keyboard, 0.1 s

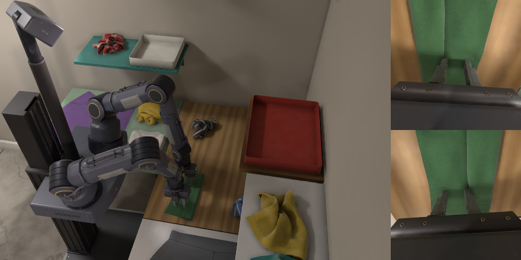R -99 1390 944, 6 100 -2, 97 -6 -22, 33. L -71 1390 1066, 6 100 -1, -97 6 23, 33. Base. Camera 2154, -1 70 72, 100 2 0

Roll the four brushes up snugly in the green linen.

R> d2 s1 j1 z4 L> d1 z4
